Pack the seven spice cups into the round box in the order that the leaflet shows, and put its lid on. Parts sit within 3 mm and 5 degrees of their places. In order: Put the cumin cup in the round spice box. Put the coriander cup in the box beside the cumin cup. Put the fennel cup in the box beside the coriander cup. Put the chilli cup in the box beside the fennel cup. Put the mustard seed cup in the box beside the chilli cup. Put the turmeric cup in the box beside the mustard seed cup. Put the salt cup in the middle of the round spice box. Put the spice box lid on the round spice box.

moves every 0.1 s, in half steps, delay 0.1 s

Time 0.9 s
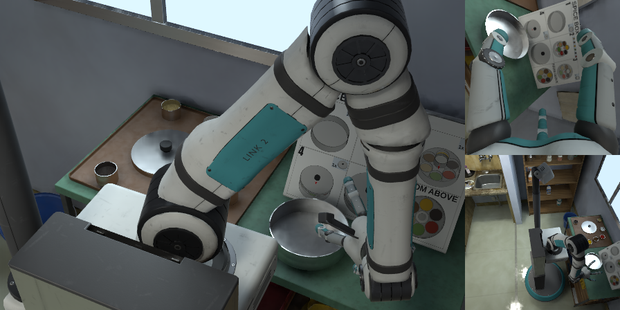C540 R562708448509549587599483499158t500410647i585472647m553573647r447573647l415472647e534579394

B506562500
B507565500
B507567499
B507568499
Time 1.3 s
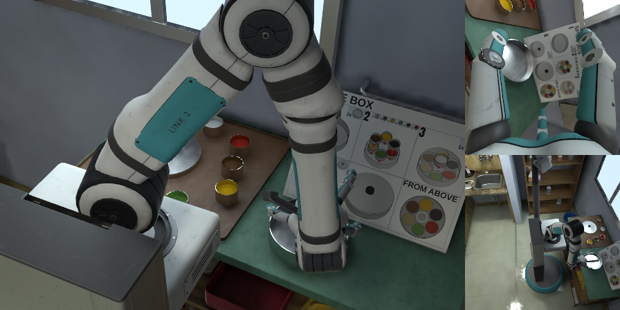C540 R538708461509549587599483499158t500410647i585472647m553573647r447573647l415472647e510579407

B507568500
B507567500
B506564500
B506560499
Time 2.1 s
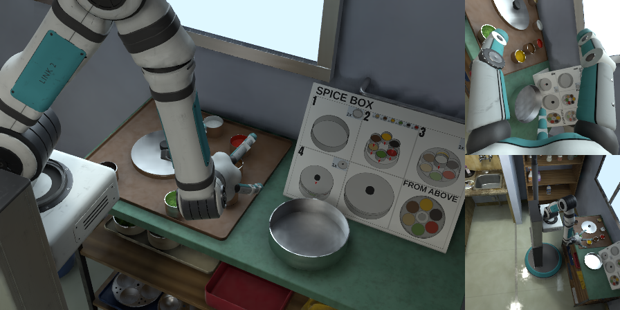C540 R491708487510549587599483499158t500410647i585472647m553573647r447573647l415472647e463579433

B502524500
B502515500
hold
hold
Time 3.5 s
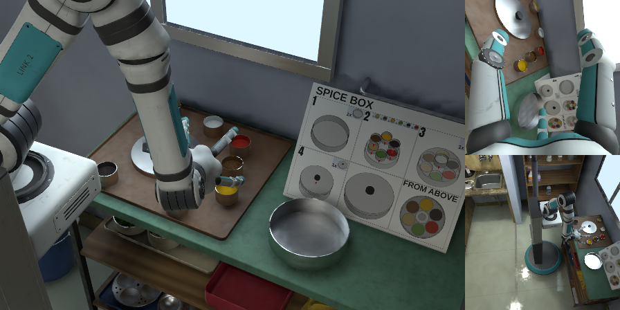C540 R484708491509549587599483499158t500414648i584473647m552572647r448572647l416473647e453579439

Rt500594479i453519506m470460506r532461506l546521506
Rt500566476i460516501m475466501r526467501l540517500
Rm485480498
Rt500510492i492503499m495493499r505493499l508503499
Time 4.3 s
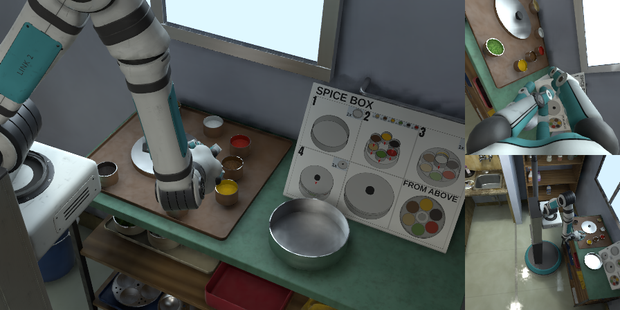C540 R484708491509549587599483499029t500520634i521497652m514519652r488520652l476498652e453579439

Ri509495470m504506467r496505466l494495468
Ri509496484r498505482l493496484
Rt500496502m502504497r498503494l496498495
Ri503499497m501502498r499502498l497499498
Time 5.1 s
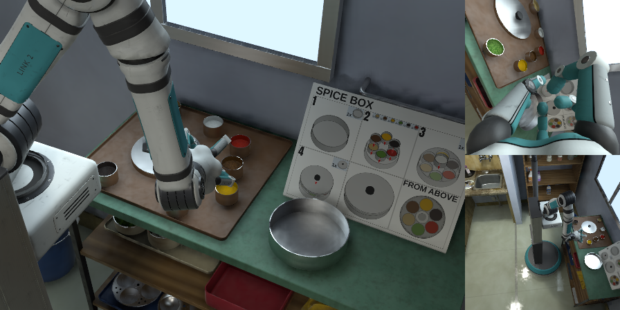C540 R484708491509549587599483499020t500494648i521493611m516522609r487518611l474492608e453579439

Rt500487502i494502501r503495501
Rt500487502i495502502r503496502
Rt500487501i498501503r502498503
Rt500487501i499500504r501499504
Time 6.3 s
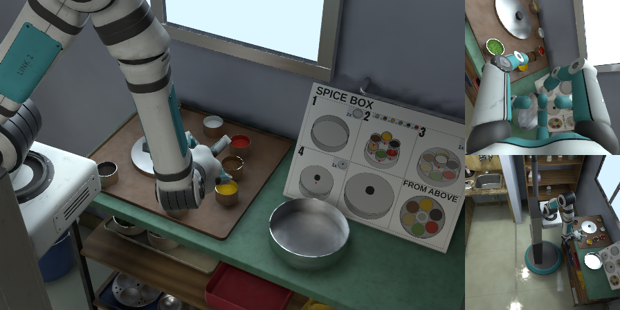C540 R484709491509549587599484499049t500447650i516495624m516522608r490514625l474492608e453579439

R489524524489496538500t500505498i502499505r498502504
R488534529483496551500t500505498i503499504r498502504
R488542532475496557500t500505498i503499504r498502504
R488548532466498558500t500504498i503499504r499502504
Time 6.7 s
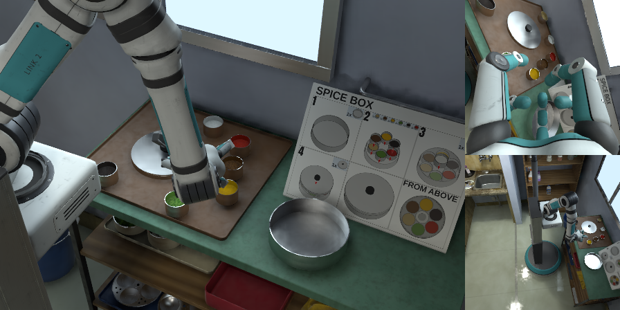C540 R481714496492556583599511502049t500450647i519493630m516522608r488517630l474492608e457582444

R492548532460504555500i503499504r499502504
R498548530454508550500i503499504r498502504
R503548529449510543500i503499504r498503504
R508548531448516534500i503499504r498503504
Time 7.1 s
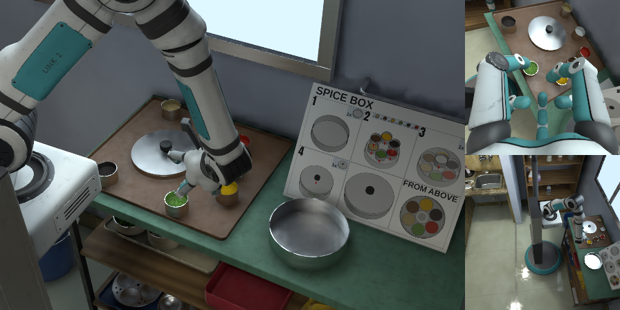C540 R479725502467569564587549491048t500454645i523492635m516522608r486519635l474492608e463587455

R514548532445518526500i503499504r498503504
R517546534444522517500t500499500i503499504r498503504
R524544540446526509500t500498501i503499504r498503504
R528540544449530502500t500497501i504499503r498503503
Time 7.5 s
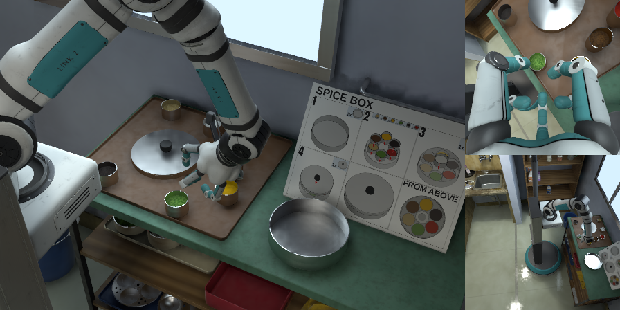C540 R482737509458582538572556458051t500454645i527491640m516522608r483523640l474492608e465594468

R531538551453532495500i504499503r498503503
R533536557456534488500i504499503r497504503
R532532567460536483500i504499503r497504503
R533528576467538479500i504499503
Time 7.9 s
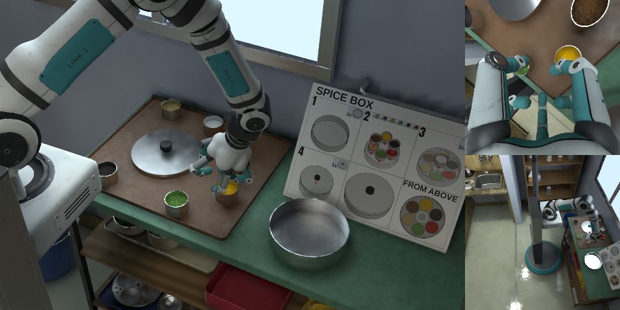C540 R489746519466593515559533427056t500452646i531490644m516522608r481527644l474492608e465601482

R529524581474538474500
R525520586481538472500
R519514583488536474500r500500501
R513508571495530477500
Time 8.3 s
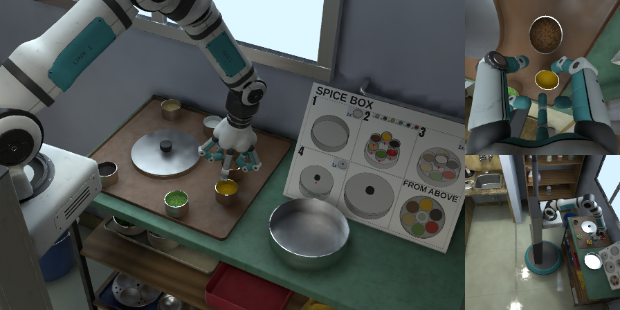C540 R497752537486599501539507408059t500451646i535489647m516522608r479529646l474492608e460608495

R509504554498522482500
R505502540501514487500
R501502523502508492500
R500500507501504497500
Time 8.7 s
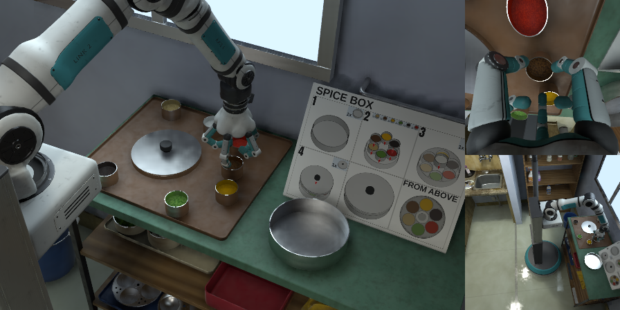C540 R499754550499600500523500403059t500451646i535489647m516522608r479529647l474492608e456612502

hold
hold
hold
hold
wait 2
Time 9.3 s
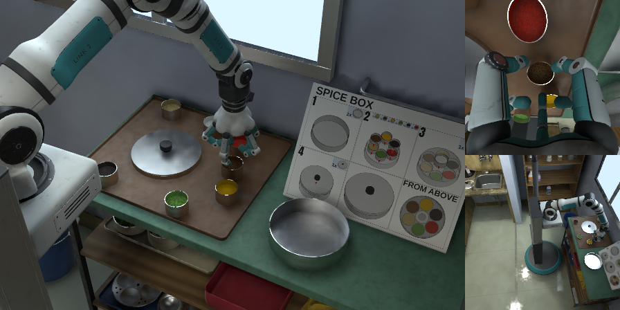C540 R499754552500600500521500402059t500451646i535489647m516522608r479529647l474492608e456613503

hold
R499496496
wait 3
R502504492500502500500
R503510486
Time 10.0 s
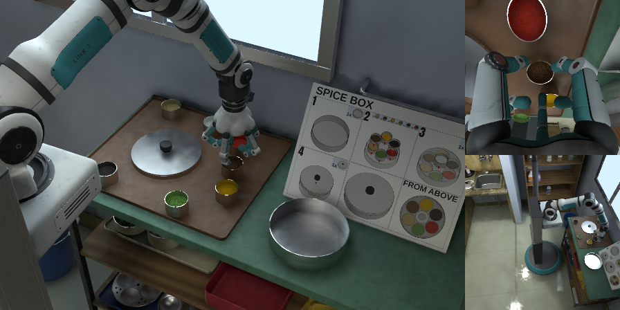C540 R499754551500600500521500402059t500451646i535489647m516522608r479529647l474492608e456612503

R502508489502502499500
hold
hold
hold
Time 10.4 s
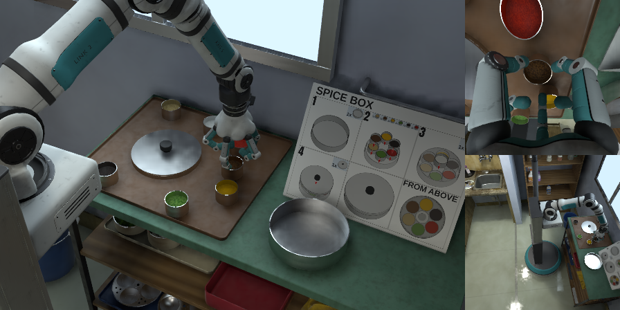C540 R500756550500600500520500402059t500451646i535489647m516522608r479529647l474492608e457613502

hold
R500510500
R500522500
R499528498
R499526498
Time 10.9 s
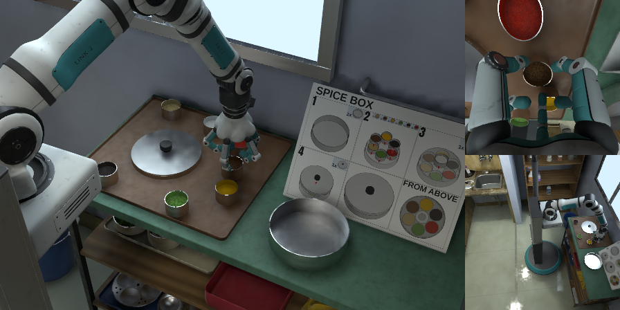C540 R500758550500600500520500402059t500451646i535489647m516522608r479529647l474492608e457615503

R499518498500500500500
R499510498
R501504497
hold
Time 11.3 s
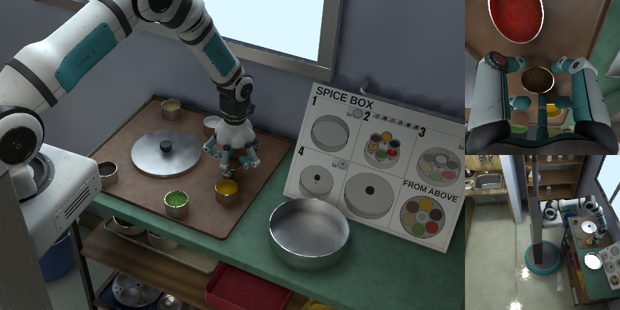C540 R500763550500600500520500402059t500451646i535489647m516522608r479529647l474492608e458618504

hold
hold
Rt500506500i494502500r505494500
hold
hold
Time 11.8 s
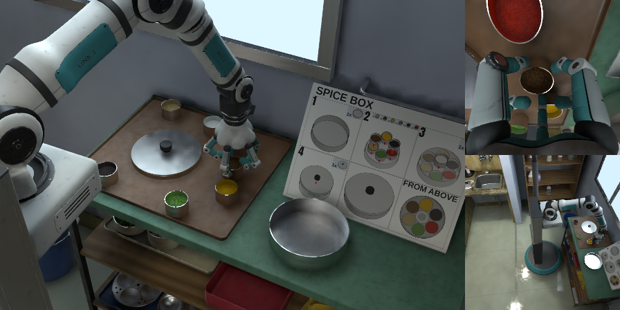C540 R500763550500600500520500402055t500454646i533489647m516522608r481527647l474492608e459618504

Rr502497499
Rt500502500r502495499
Rt500503500i498501500r503493498
Rt500504500i496501499r504492497
Rt500505500r504491496
Rt500506499i495501499r505491495
Rt500507498i495501498r505490495
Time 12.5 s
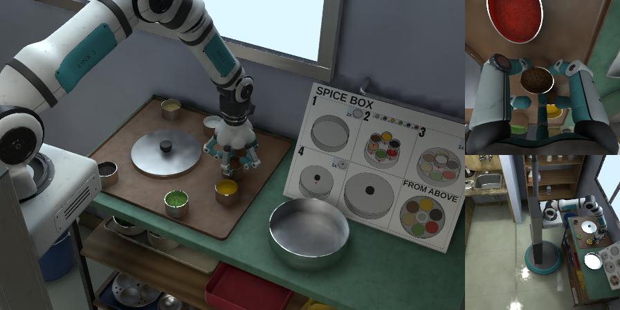C540 R500763550500600500520500402051t500456647i530490647m516522608r483524647l474492608e459618504

hold
hold
R499490498
R499478498
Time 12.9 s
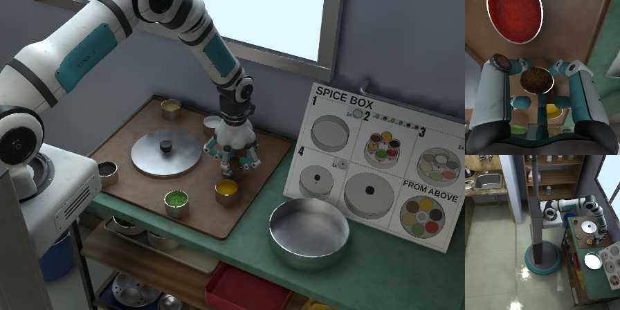C540 R500763550500600500520500402050t500457647i529490647m516522608r482523647l474492608e459618504

R499462498
R499452498
R499450498
R499458498
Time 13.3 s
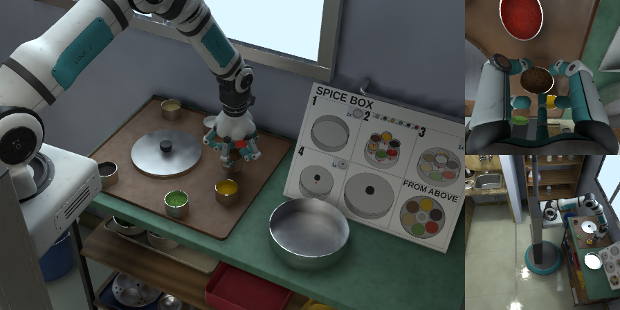C540 R500755550500600500520500402050t500457647i529490647m516522608r482523647l474492608e457613502

R499476498
hold
R499498498
hold
R502496496500502500500
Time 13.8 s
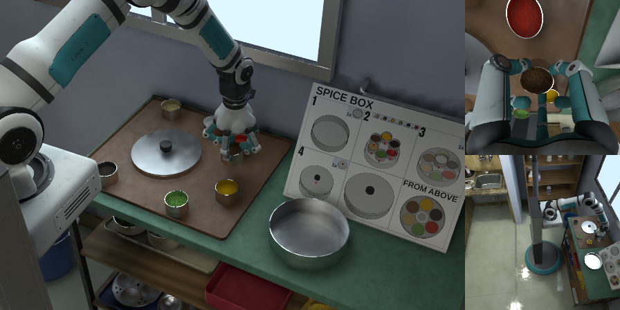C540 R500750550500600500520500402050t500457647i529490647m516522608r482523647l474492608e456609501

R509488485500508500500
R519480474500516500500
R532480458500524500500
R542484444500530500500
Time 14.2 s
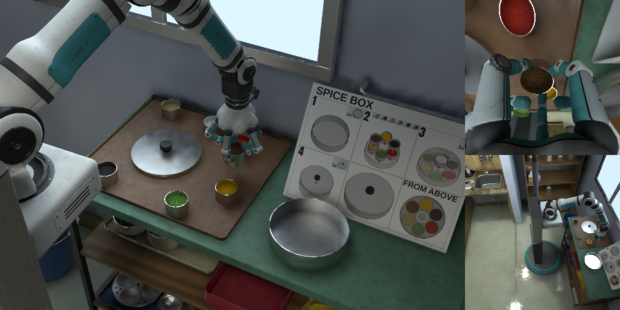C540 R502748547500600500514500401050t500457647i529490647m516522608r482523647l474492608e456608499

R548490438500534500500
R548492438500534500500
R548494438500532500500
R548496438500532500500
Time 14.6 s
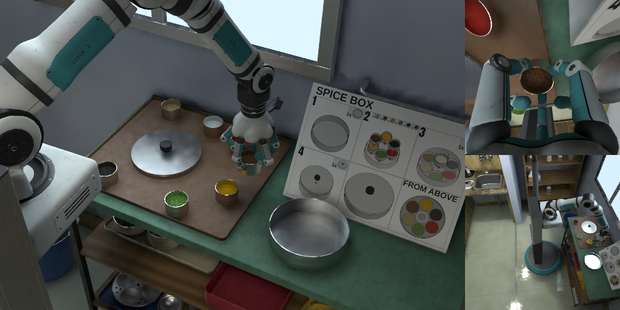C540 R512746535500600500489500401050t500457647i529490647m516522608r482523647l474492608e461606492

R548498438500534500500
R548500438499534498500
R548500438499532498500
R548500438500532500500
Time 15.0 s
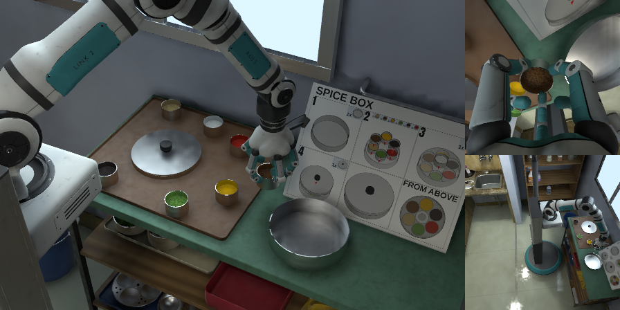C540 R523746521500600500464500407050t500457647i529490647m516522608r482523647l474492608e467606485

R546502439500532500500
R542504444500530500500
R529506457499520498500
R520508472499510498500
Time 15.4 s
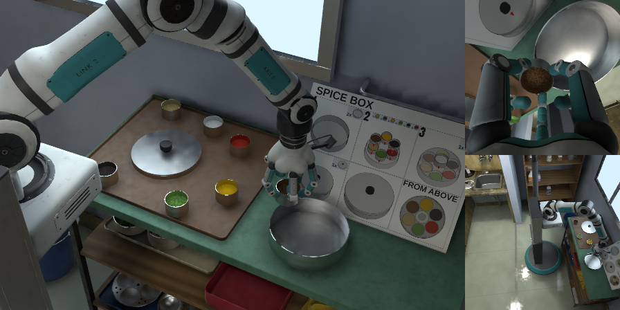C540 R533747508499600500443500418050t500457647i529490647m516522608r482523647l474492608e472609478

R508504487
R499500496
hold
hold
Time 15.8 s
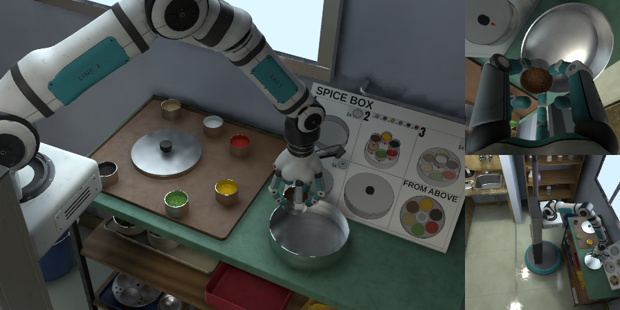C540 R536749505500600500440500420050t500457647i529490647m516522608r482523647l474492608e474610476

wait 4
R496498501
hold
hold
hold
R499504496
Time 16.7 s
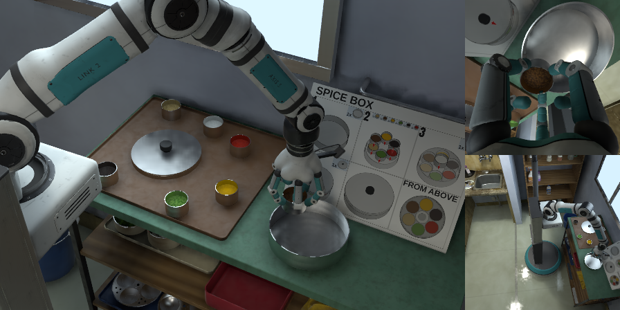C540 R536749505500600500440500420050t500457647i529490647m516522608r482523647l474492608e474610476

R499514496
R499520496
R499522498
R497528499
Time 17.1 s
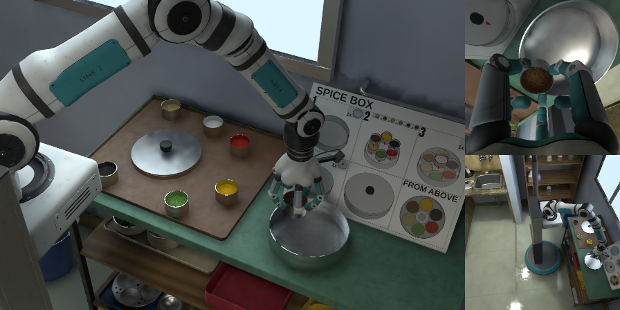C540 R536752504500600500440500420050t500457647i529490647m516522608r482523647l474492608e475612476

R496534501
R496536501
R496532501
R497522502
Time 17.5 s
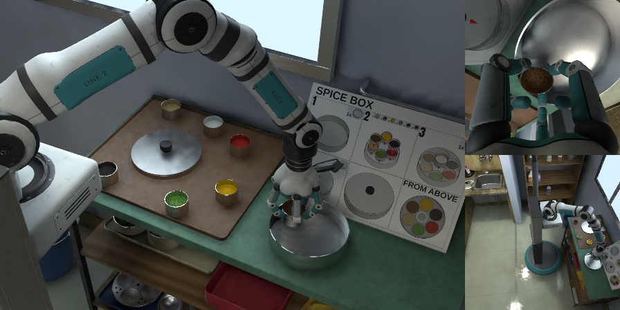C540 R536760505500600500440500420050t500457647i529490647m516522608r482523647l474492608e477617478

R498512501
R497506499
R496500498
Rt500500499i500499500r502499500
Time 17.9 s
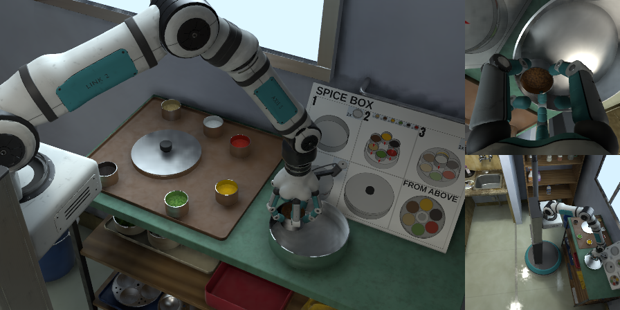C540 R536763505500600500440500420050t500457647i529491647m516522608r482524647l474492608e478620478

Rt500501499
Rt500501500r501499500
Rt500501500i499501500r500499500
hold
hold
Rt500499500i501499500r500501500
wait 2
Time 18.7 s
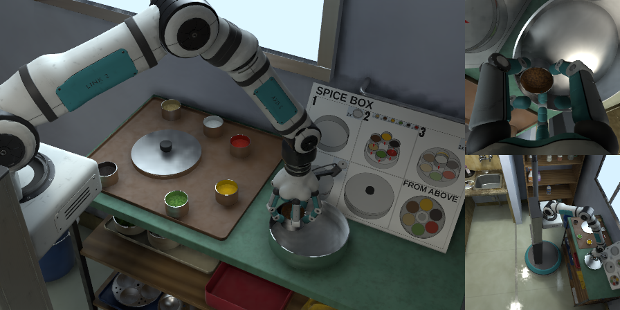C540 R536763505500600500440500420052t500455647i530490647m516522608r483524647l474492608e478620478

Rt500499500
Ri501500500r499500500
Rt500499500
hold
hold
Rr499500500
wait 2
R497476499r494506500
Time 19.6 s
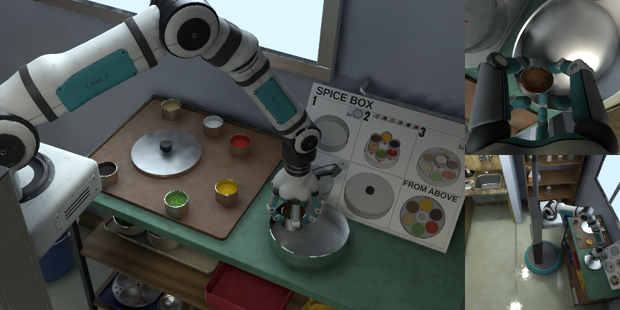C540 R536763505500600500440500420053t500453647i532489647m516522608r483524647l474492608e478620478

R495454503500496500500r493507500
R484440520500466500500r495505500
R467442538500434500500r500501500
R452458558500418500500r502498500
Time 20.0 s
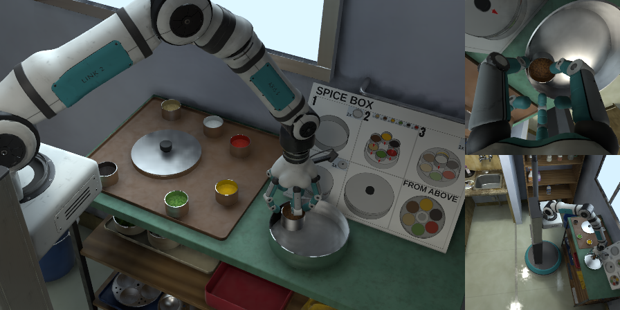C540 R533754508500600500455500411058t500453647i532489647m516522608r478530647l474492608e475614478

R444476568500412500500
R442486572500412500500
R440492573500412500500
R441496574500412500500
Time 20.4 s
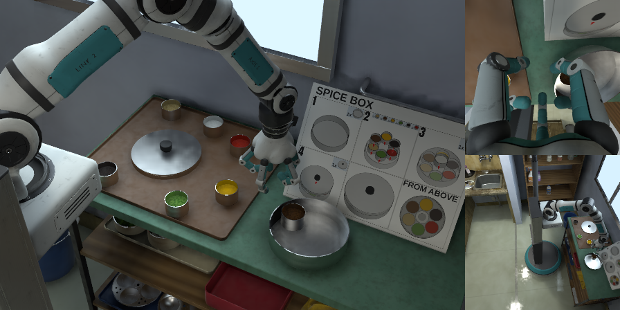C540 R522749523501600500519500402056t500453647i532489647m516522608r480528647l474492608e468608485

R442498572501412502500
R442498572501412502500
R442498572500412500500
R440498573500414500500
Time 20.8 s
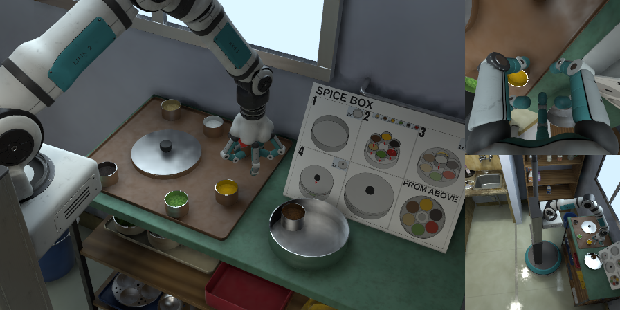C540 R509749539500600500576500435056t500453647i532489647m516522608r480528647l474492608e461608494

R440498573501414502500
R443498573501412502500
R444498572500412500500
R442498572500412500500
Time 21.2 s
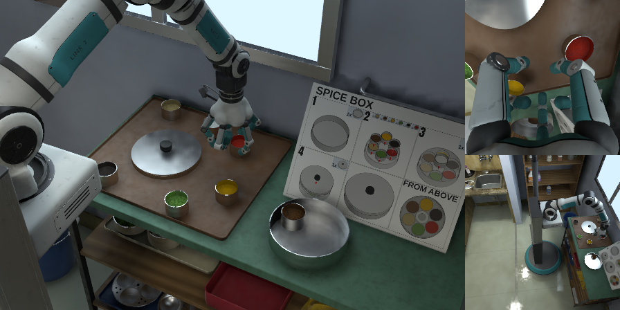C540 R496749556500600500600500497056t500453647i532489647m516522608r480528647l474492608e454609502

R442498572501412502500
R443498573501412502500
R442498572501412502500
R442500572500412500500
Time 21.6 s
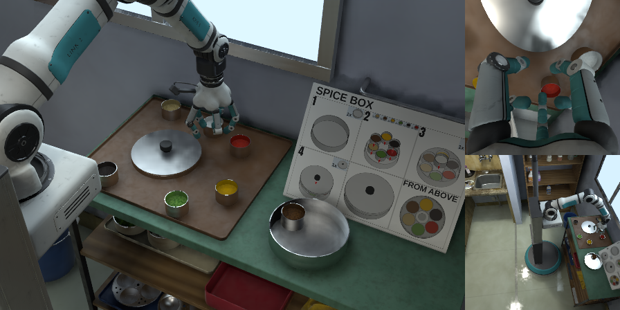C540 R483749572500600499580500560056t500453647i532489647m516522608r480528647l474492608e446613510

R443498571502412499500
R443498571503412501500
R444498572501412502500
R443500573500412500500
